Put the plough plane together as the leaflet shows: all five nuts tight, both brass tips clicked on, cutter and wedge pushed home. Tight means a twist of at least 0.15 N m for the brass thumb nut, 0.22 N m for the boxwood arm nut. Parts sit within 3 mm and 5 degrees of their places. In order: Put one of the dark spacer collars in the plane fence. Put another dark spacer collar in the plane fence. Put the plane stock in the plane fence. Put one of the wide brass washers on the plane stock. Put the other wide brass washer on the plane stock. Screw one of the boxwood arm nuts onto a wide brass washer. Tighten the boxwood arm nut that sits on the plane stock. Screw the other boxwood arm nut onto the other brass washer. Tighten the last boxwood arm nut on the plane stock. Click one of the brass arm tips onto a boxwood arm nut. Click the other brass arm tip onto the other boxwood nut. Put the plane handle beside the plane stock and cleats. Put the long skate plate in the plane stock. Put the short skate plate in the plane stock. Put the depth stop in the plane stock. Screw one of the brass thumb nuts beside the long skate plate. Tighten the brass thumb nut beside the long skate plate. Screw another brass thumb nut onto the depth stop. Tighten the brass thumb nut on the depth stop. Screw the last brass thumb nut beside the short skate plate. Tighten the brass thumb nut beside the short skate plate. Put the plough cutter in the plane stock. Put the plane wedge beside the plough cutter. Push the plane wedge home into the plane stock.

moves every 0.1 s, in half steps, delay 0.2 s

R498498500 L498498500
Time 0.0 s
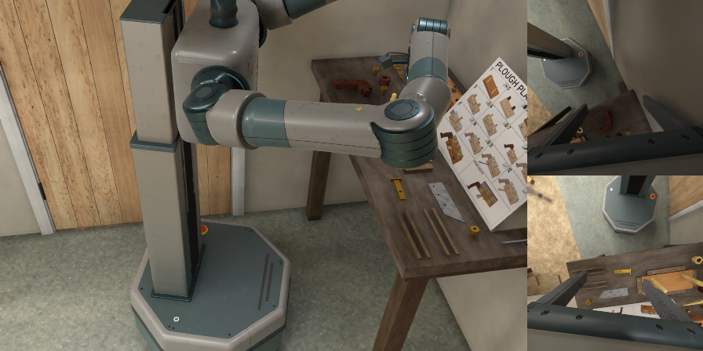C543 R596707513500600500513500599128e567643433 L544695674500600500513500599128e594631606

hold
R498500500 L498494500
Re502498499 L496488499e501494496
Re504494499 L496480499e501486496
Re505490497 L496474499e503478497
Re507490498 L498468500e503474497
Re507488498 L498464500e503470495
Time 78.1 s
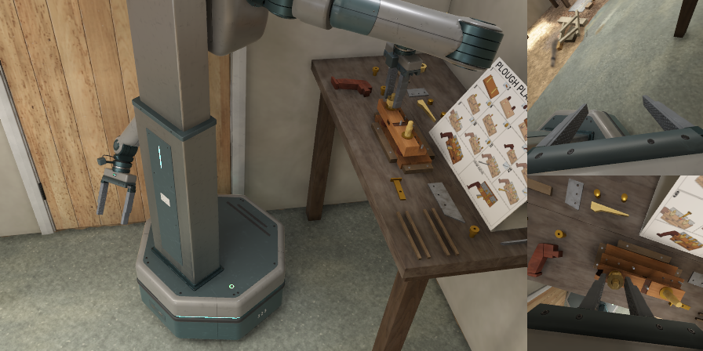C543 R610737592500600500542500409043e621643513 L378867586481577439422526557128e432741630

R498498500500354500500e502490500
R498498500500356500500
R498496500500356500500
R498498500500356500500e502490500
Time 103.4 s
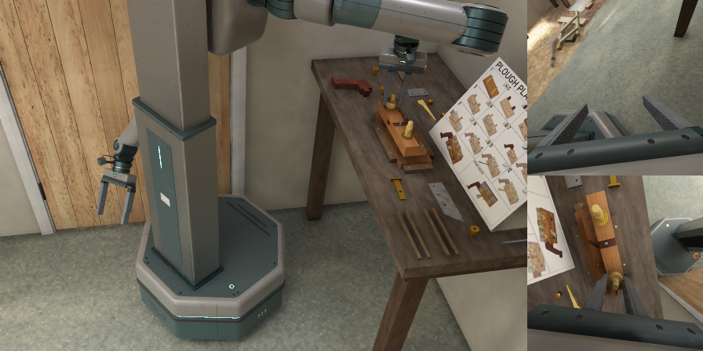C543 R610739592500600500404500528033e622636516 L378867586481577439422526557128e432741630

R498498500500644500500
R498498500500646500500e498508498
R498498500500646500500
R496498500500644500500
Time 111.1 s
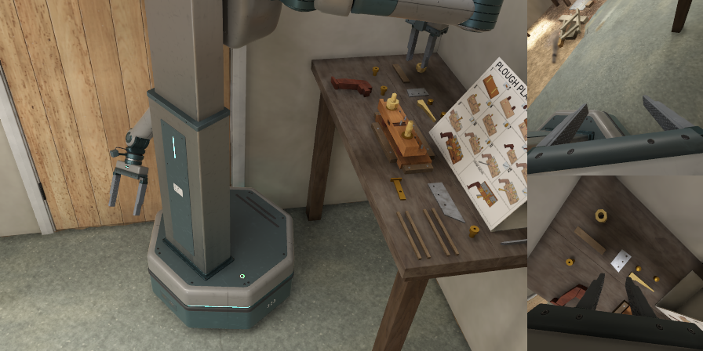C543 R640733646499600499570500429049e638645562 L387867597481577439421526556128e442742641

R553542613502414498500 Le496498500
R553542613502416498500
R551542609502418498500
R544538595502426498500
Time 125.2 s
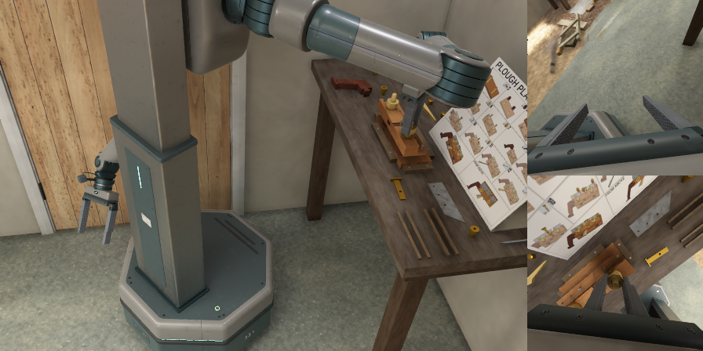C543 R615737558500600500429500430033e603643478 L366867563481577439422526556128e421742607

R498498500500566500500
hold
R498498500500512500500
hold
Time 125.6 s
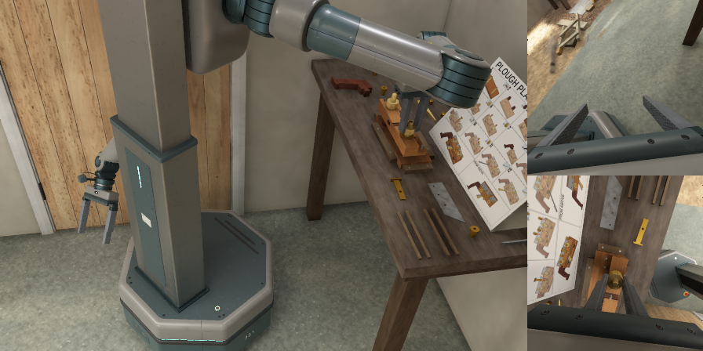C543 R615737558500600500402500480033e603643478 L366867563481577439422526557128e421742607

hold
hold
R498498500500500500510
hold
hold
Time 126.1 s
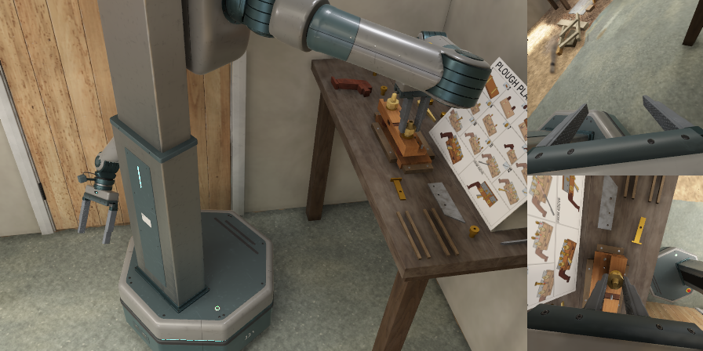C543 R615737558500600500402500483033e603643478 L366867563481577439422526557128e421742607

hold
R498498500500476500500
R498498500500432500500
R498498500500390500500e502494502
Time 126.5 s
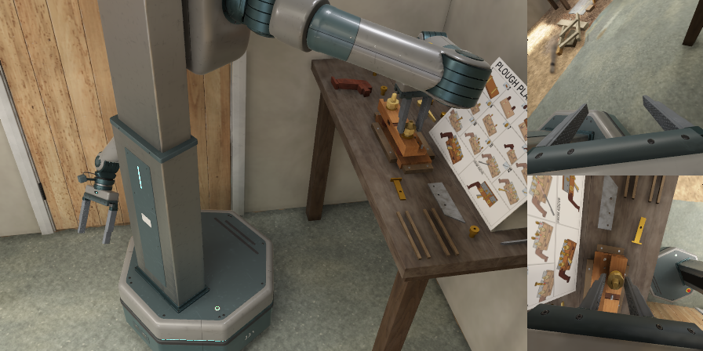C543 R615737558500600500402500483043e603643478 L366867563481577439422526557128e421742607

R496498500500366500500
R498496500500358500500
R496496500500356500500
R498498500500356500500
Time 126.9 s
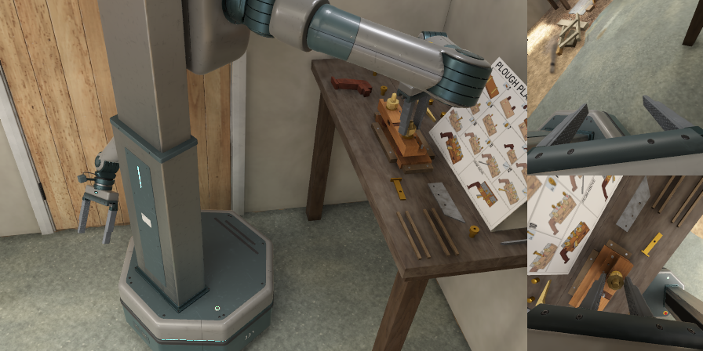C543 R615737558500600500422500437043e603643478 L366867563481577439422526557128e421742607

R498498500500356500500
R498498500502354500500e500494498
R498498500502354500500
R496496500502354500500
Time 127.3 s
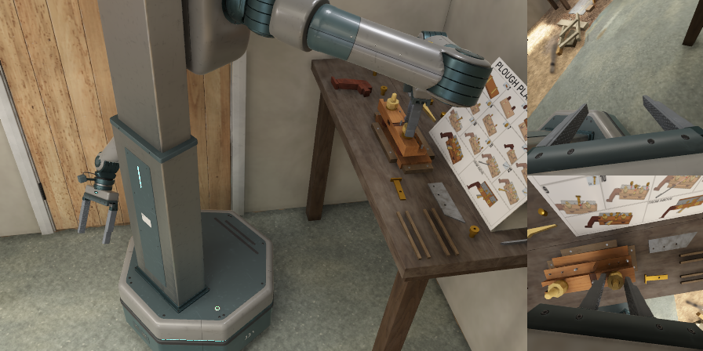C543 R615737558500600500494500400043e603643479 L366867563481577439422526557128e421742607

R496496500500356500500
R496498500500356500500
R498498500500356500500e502494502
R498498500500354500500
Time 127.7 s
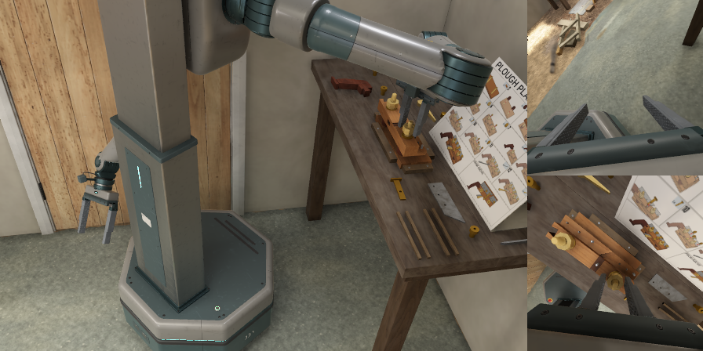C543 R615737558500600500570500429043e603642478 L366867563481577439422526556128e421742607

R498496500502354500500
R498498500502354500500
R498498500500356500500
R498498500500356500500
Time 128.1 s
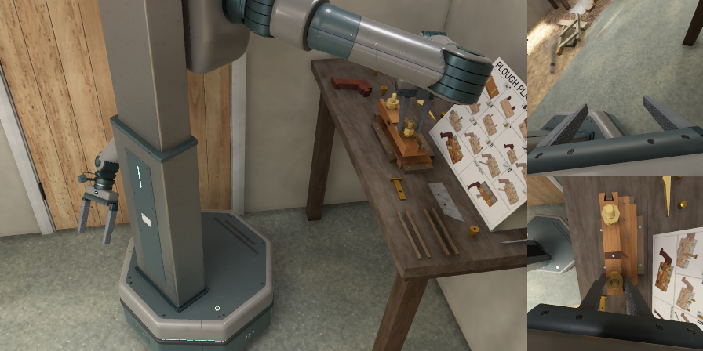C543 R615737558500600500600500505043e603642479 L367867563481577439422526556128e421742607

R498498500500356500500e502494502
R496498500500356500500
R496498500500354500500
R496498498500354500500
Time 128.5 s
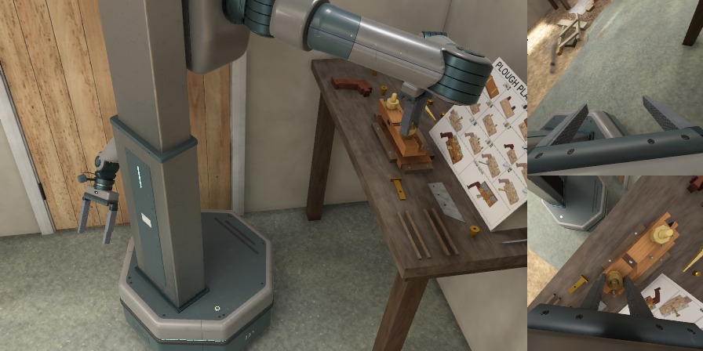C543 R615737558500600500564500577043e603642479 L366867563481577439422526556128e421742607

R498498498500354500500
R498498500500356500500e502494500
R498498500500356500500
R498496500500376500500
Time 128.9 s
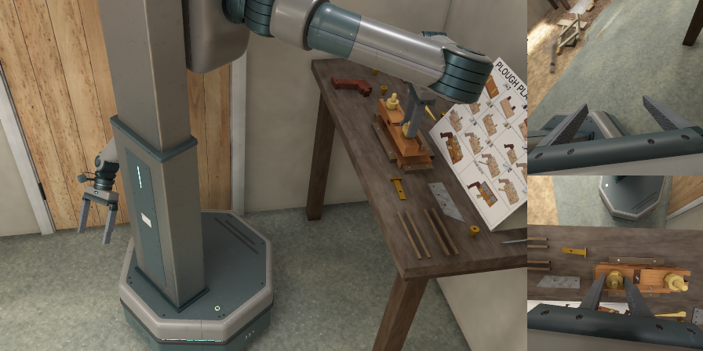C543 R615737558500600500485500599043e603641479 L366867563481577439422525557128e421741607

R498496500500414500500
R498496500500454500500
hold
hold
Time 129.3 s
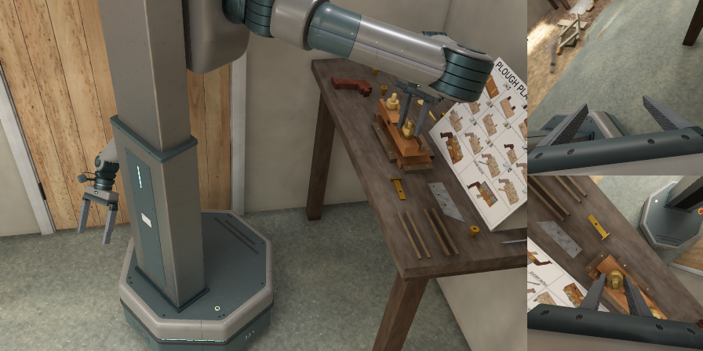C543 R615737558499600500423500564043e604641479 L366867563481577439422526557128e421742607

R496498500500498498500
hold
R496498500500500500460
R498498500500500500460
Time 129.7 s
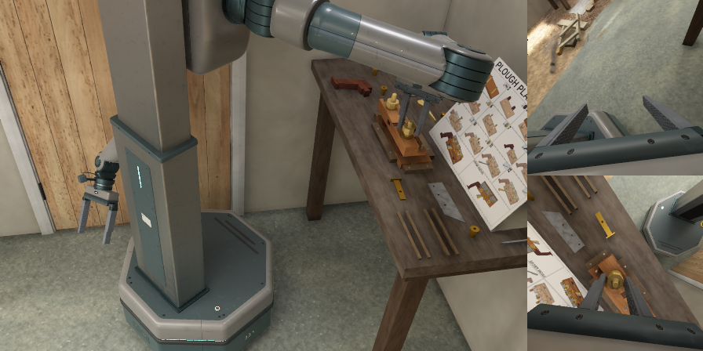C543 R615737558500600500418500558043e604641479 L366867563481577439422526557128e421742607

R498498500500500500460
R498498500500500500490
R498498500500524500490
R498498500500570500490
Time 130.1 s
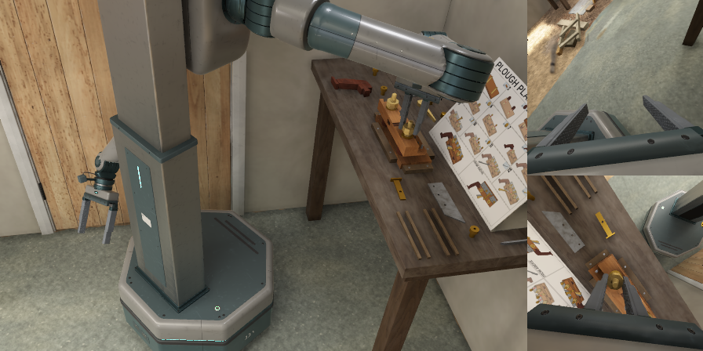C543 R615737558500600500418500558033e604641479 L366867563481577439422526557128e421742607

R498498500500610500500
R498498500500634500500e500498498
R498498500500642500500
R498498500500644500500
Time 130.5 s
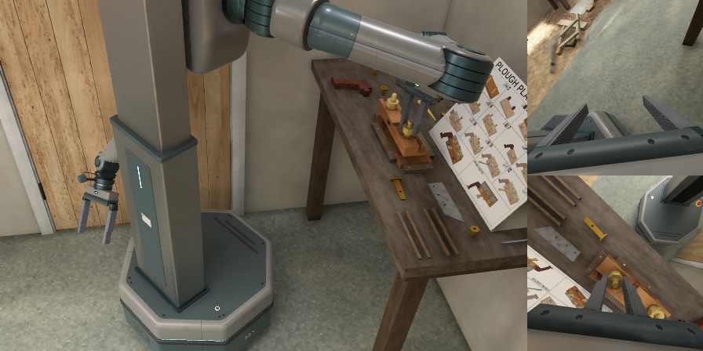C543 R615737558500600500440500580033e604641479 L366867563481577439422526557128e421742607

R498498500500644500500
R498498500500646500500
R498498500500646500500
R498498500500646500500e500498500
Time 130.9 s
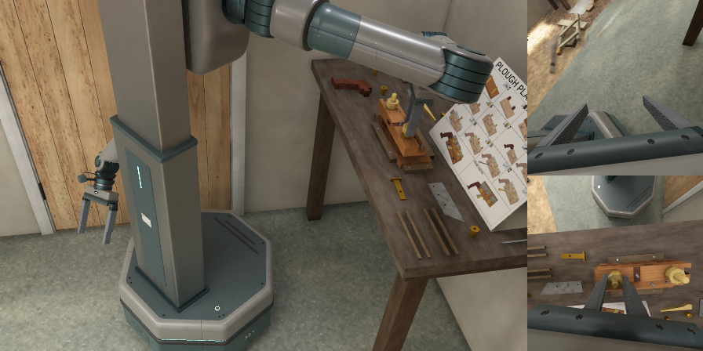C543 R615737558500600500517500599033e603641479 L366867563481577439422526557128e421742607

R498498500500644500500
R498498500500644500500
R498498500500644500500
R498498500500646500500
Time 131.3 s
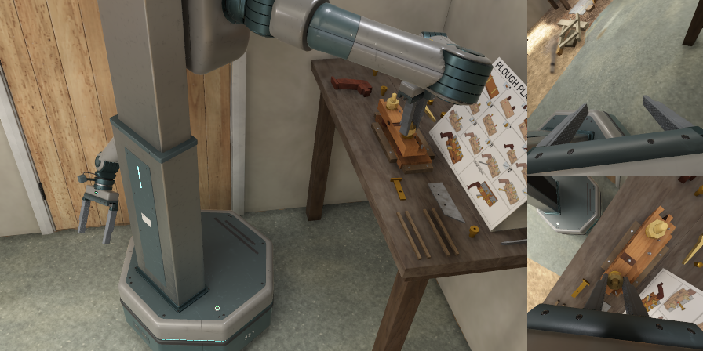C543 R615737558500600500585500553033e603641478 L366867563481577439422526556128e421742607

R498498500500646500500
R498498500500646500500e502498504
R498498500500646500500
R498498500500646500500
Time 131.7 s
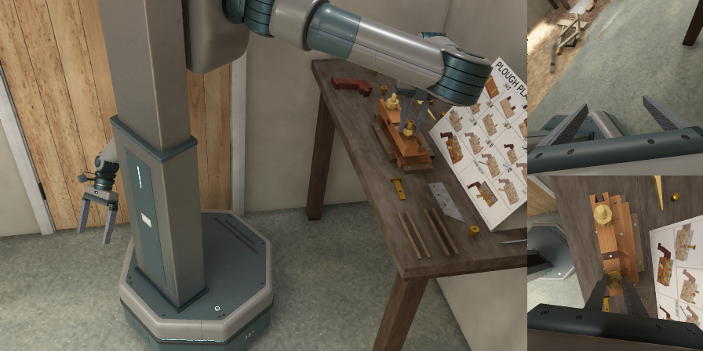C543 R615737558500600500596500473033e603642478 L366867563481577439422526557128e421742607

R498498500500644500500
R498498500500644500500
R498498500500644500500
R498498500500646500500
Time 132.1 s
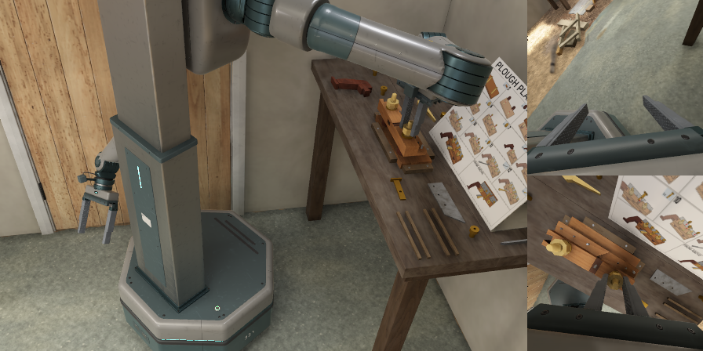C543 R615737558500600500544500410033e603642478 L366867563481577439422526557128e421742607

R498498500500646500500e502496502
R498498500500646500500
R498498500500646500500
R498498500500646500500
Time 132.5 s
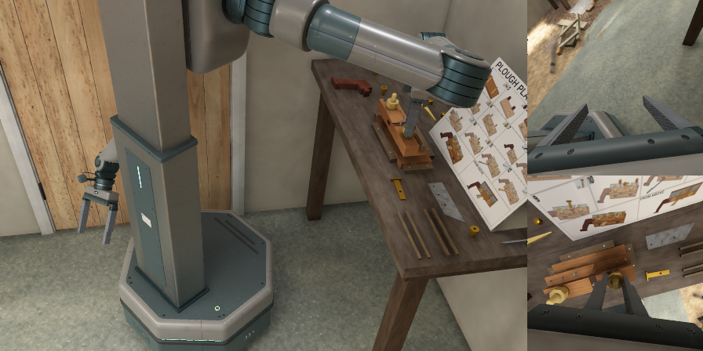C543 R615737558500600500463500407033e603643478 L366867563481577439422526557128e421742607

R498498500500620500500
R498498500500576500500
hold
hold
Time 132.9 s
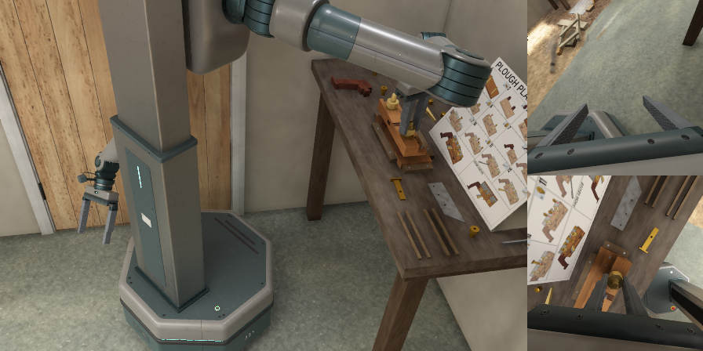C543 R615737558500600500407500463033e603643478 L366867563481577439422526557128e421742607

hold
hold
R498498500500500500510
hold
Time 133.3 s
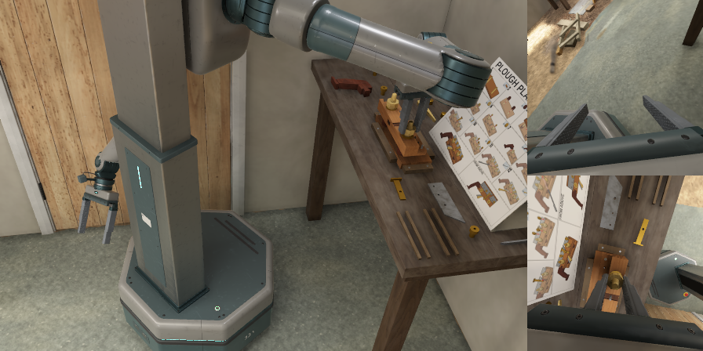C543 R615737558500600500403500477033e603643478 L366867563481577439422526557128e421742607

hold
hold
R496498500500492500500
R496498500500454500500
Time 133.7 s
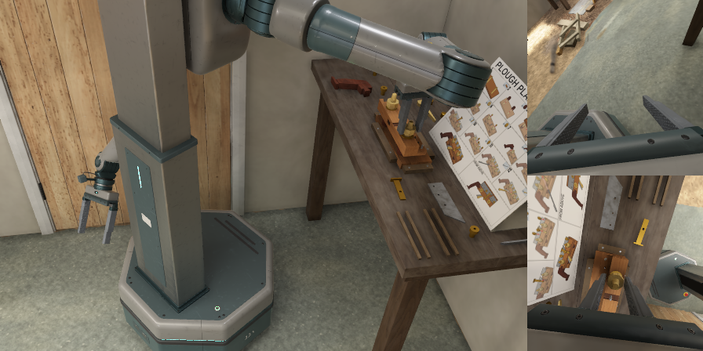C543 R616737558500600500403500477043e603643478 L366867563481577439422526557128e421742607

R496498500500408500500
R498498500500376500500
R498496500500360500500e500496498
R498496500500356500500
